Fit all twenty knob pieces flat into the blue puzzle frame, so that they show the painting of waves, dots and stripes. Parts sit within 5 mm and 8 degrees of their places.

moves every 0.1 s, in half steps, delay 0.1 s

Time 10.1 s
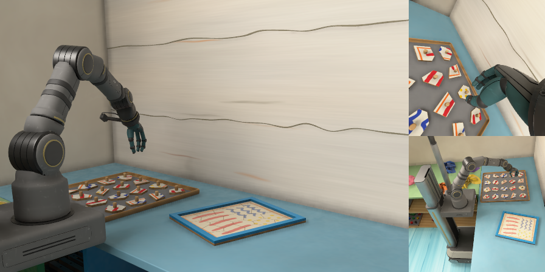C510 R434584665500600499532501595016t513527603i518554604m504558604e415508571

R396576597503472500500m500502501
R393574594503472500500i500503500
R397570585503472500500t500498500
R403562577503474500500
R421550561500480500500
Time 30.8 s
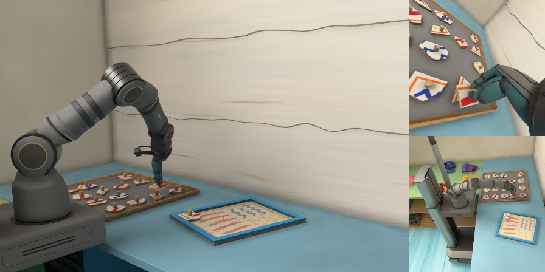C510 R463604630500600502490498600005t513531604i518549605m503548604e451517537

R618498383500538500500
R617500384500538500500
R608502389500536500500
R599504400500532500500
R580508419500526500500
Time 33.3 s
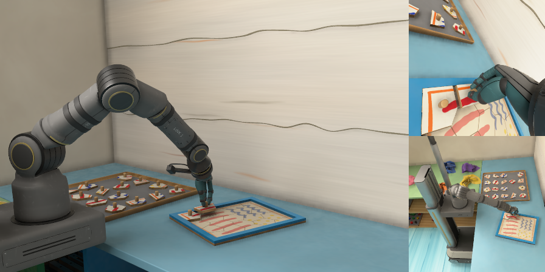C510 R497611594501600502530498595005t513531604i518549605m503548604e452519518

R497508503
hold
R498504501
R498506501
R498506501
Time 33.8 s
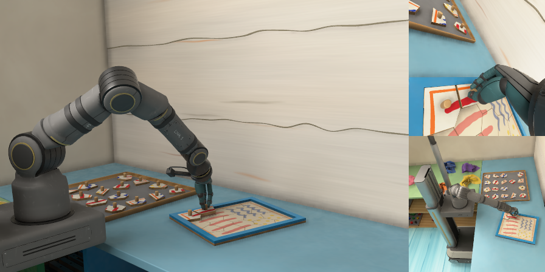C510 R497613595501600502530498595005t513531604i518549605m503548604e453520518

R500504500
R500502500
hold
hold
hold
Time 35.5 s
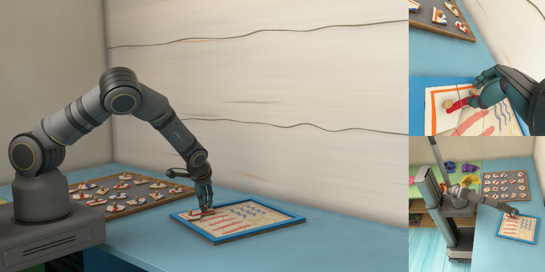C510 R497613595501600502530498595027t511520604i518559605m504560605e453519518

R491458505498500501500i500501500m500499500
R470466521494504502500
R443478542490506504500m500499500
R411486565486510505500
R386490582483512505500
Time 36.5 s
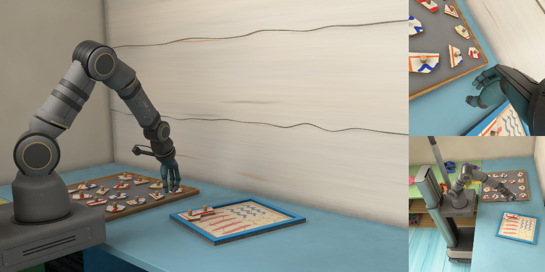C510 R467605616495599487541514590026t512521604i518559605m503559605e432502547

R358498596500514500500
R356500597506514498500
R355502595509516495500
R355504595513516494500
R358504593515516492500
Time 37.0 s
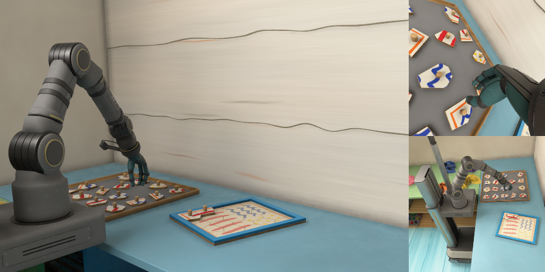C510 R434605640494599489552513584026t512521604i518559605m503559605e405503567

R365506586516514491500
R377508578513512491500
R399512564512510492500
R423516549509508495500
R451516529
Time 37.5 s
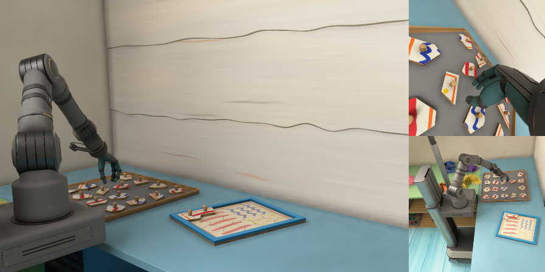C510 R409607657499600498561502580026t512521604i518559605m503559605e384512575

R472512517
hold
hold
hold
hold
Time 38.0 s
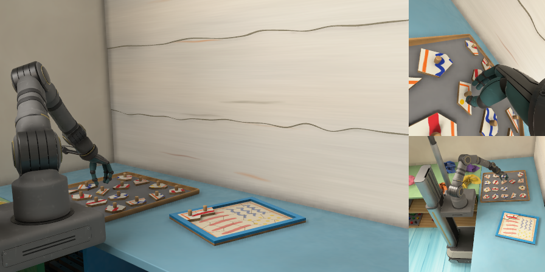C510 R404609661500600500562500579026t512521604i518559605m503559605e381514576

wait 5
R504498499
hold
hold
hold
R502508499
R502518499
R502526499
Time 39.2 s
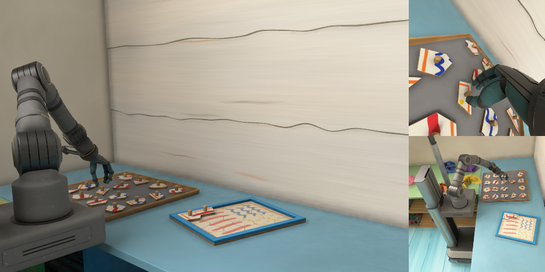C510 R404610661500600500562500579026t512521604i518559605m503559605e381515577

R502524499
R502516499
hold
hold
hold
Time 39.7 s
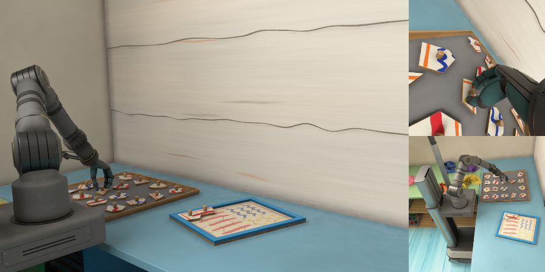C510 R405614660500600500562500579026t512521604i518559605m503559605e380517578

Rt501506500i500494500m500493500
Rt501510500m500493501
Ri500493501m500493501
Ri500493500m500494500
hold
Ri500496499
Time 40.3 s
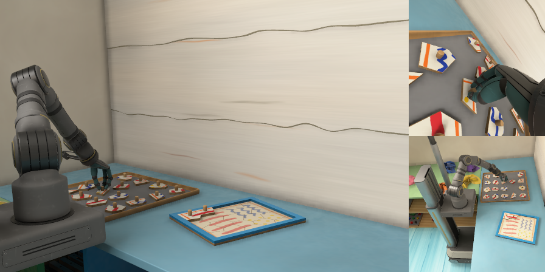C510 R405614660500600500562500579008t513529604i518550606m503549606e380517578

Rt500502501i500496499
Rt500503500i500494498m500498499
Rt500505500i500494498m500497499
Rt500506499i500494498
Rt500507498m500497499
Ri499496499
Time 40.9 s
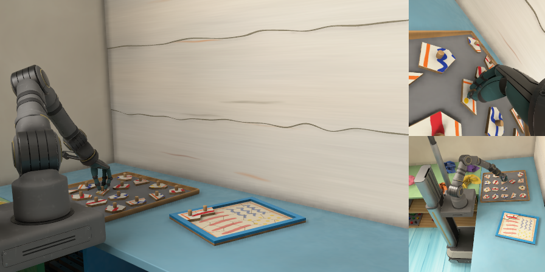C510 R404614660500600500562500579005t513530606i518546605m503548605e380517578

hold
hold
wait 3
R501498502
R501490502
R503480500
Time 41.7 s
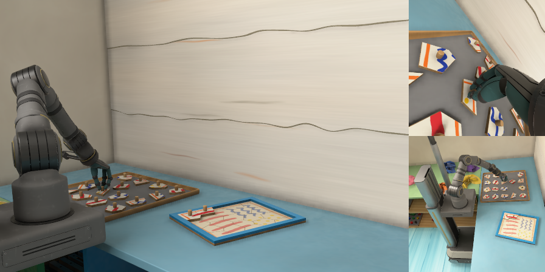C510 R404614661500600500562500579004t513530605i518547605m503548605e381517578

R502464499
R502456499
R502456499
R502464499
R502476499
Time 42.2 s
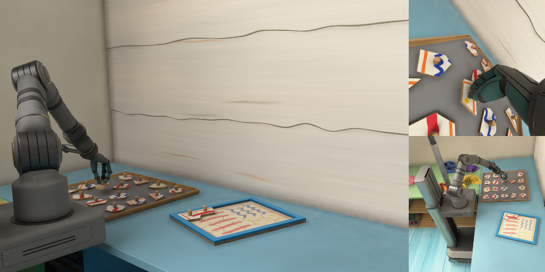C510 R405607661500600500562500579004t513530605i518547605m503548605e382513576

hold
hold
hold
hold
R510498496500502500500
R520498490498504501500
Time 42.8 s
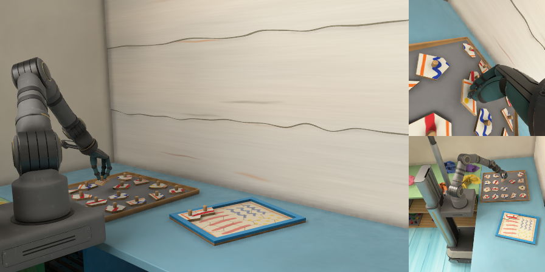C510 R405604660500600500562500579004t513530605i518547605m503548605e383512574

R551498474498508501500
R581498456497514503500
R613496438497518503500
R632496429495522504500
R642498423494524505500
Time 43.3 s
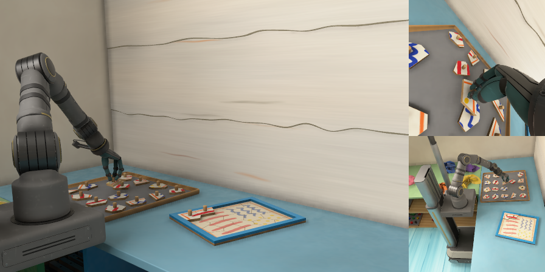C510 R422604651498600498569502572004t513530605i518547605m503548605e389507572

R647496422495526507500
R647496419495526507500
R647496419497524505500
R647498419495524504500
R647498419497526503500
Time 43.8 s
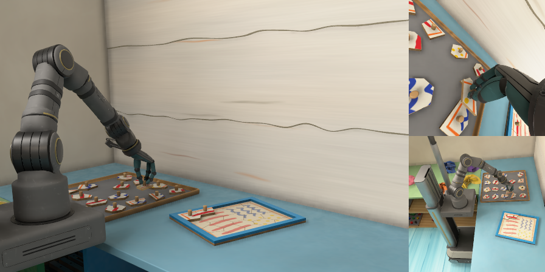C510 R449603635494600496580507559004t513530605i518547605m503548605e401504568

R647498419497526503500
R647498419498526501500
R647498419500524500500
R647500419502524499500
R645500420503524497500
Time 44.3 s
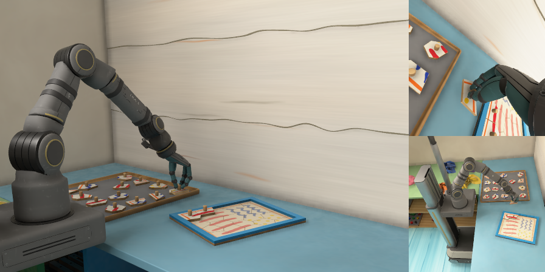C510 R483603616491600497590509542004t513530605i518547605m503548605e419504563

R647500419503526495500
R646500417502526493500
R646500417502526493500
R644502419503524492500
R644502419503524492500
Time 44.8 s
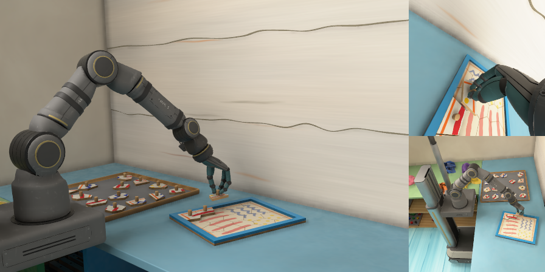C510 R513603598495600500597505525004t513530605i518547605m503548605e435510559

R644502419502526490500
R641502421502526490500
R634504425501524492500
R621506431502520493500e566568469
R597510444500516494500
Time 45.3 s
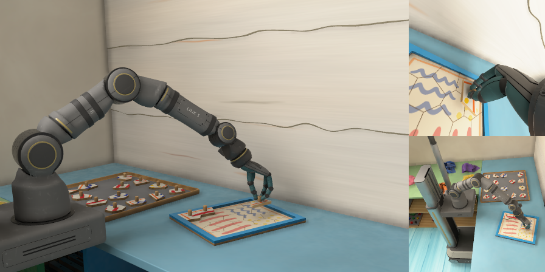C510 R540604582500600501600500509004t513530605i518547605m503548605e447520555

R574512457502514496500
R548510473
R528508486
hold
hold
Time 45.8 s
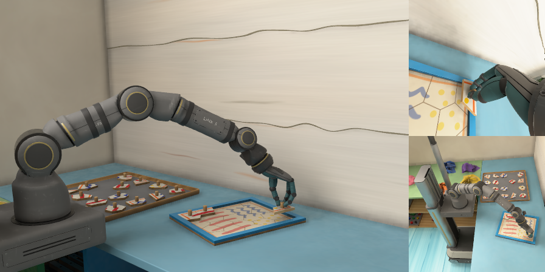C510 R553606575502600502600498501004t513530605i518547605m503548605e455531551

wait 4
R498498501
hold
hold
hold
R499510498
R499520498501500502500
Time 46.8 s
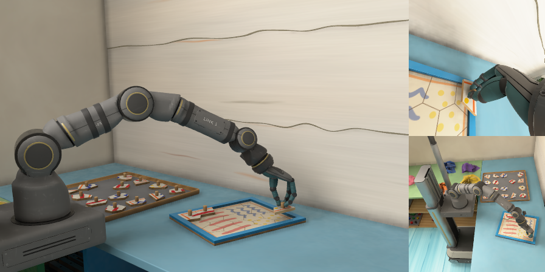C510 R553606575502600502600498501004t513530605i518547605m503548605e456531551

R500528500
R500526500
R500522500
R500518500
R502512499
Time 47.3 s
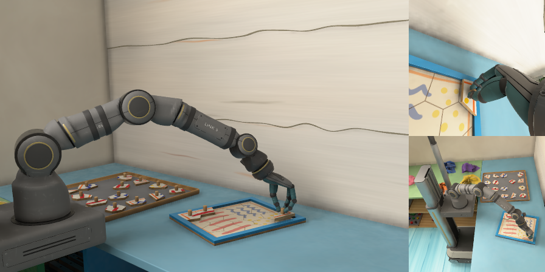C510 R553612575501600502600499501004t513530605i518547605m503548605e457534551

R503506500
R504504499
hold
R502506499
R500506500
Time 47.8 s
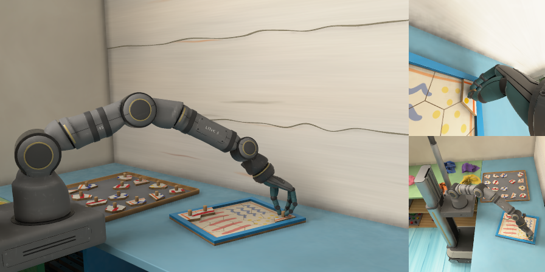C510 R553613575502600502600498501004t513530605i518547605m503548605e457535551

hold
R500502500
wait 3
Rt499488499i499507500m500507499
Rt500489499
Rt500489499i498507500m501507499
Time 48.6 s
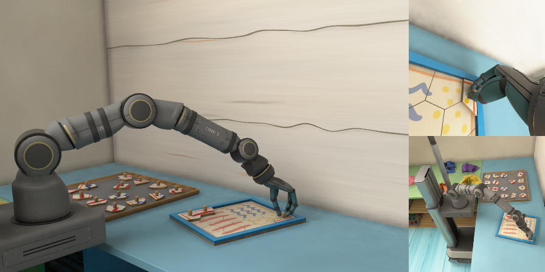C510 R553614575502600502600498501015t512524605i517550605m503552604e457536551

Rt499490499i500507499m500509500
Rt499496500i501508500m500506501
Rt499499500
Rt499502501
Ri501501500
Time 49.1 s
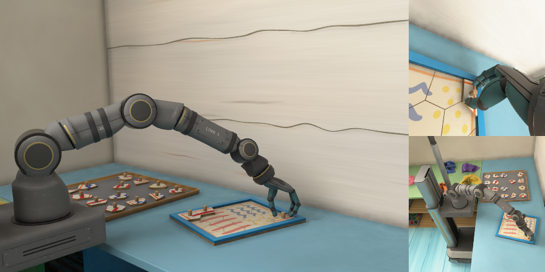C510 R553614575502600502600498501030t511518605i518560605m503560605e457536551

Rt500502500
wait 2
R500484500t502502500m500499500
R500470500t502506499i499498500m500498499
R498458501t501501500i500501500m500499500
R492458507500498500500t501504500i500497500m500498500
R473468524500492500500t500497500i500499500m500500501
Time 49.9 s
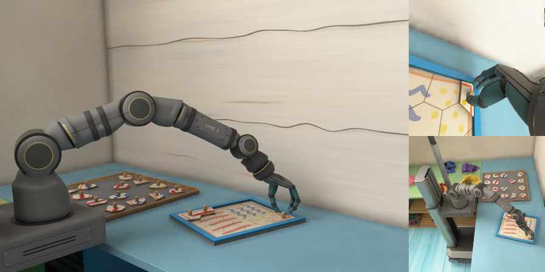C510 R553609575502600502600498501024t513522604i518560605m503559605e456532551

R450480546500486500500t500498500i500499500
R423490573500480500500m500501500
R402496591500476500500
R387498605500472500500
R381500610498470501500
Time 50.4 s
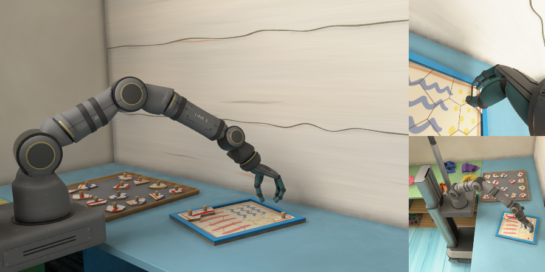C510 R540606588502600502599498514026t513520604i518558605m503559605e447522557

R379500611498470501500
R379500611498470501500
R379500614500470500500
R381500613500470500500
R381500613500468500500
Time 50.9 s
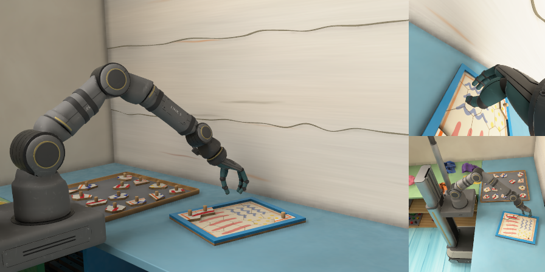C510 R515606613502600502594498535026t513520604i518558605m503559605e434515566

R379498611498468501500
R379500611498470501500
R379498611500470503500
R379500611501470502500
R379500611500470500500
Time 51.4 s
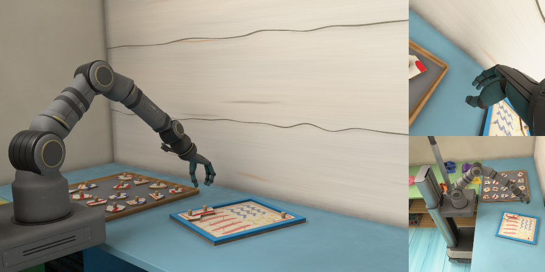C510 R490606637501600502583499555026t513520604i518558605m503559605e424515574

R379500611500470500500
R381498613500470500500
R381498613500468500500
R382500611500468500500
R381500610500470500500
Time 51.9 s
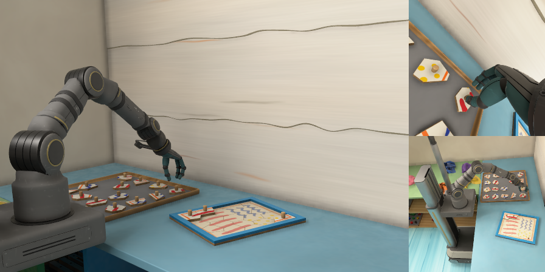C510 R464606662501600501569499573026t513520604i518558605m503559605e416521581

R382500609500470500500
R388502603500472500500
R399504594501474502500
R419510574501478502500
R438514557503484500500
